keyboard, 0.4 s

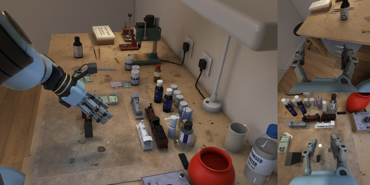R -80 475 621, 71 69 15, 21 0 -98, 44. L -577 506 1218, 61 50 62, 52 34 -78, 104. Camera 599, 2 54 84, 100 -5 0

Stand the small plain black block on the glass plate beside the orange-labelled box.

R> d2 z41
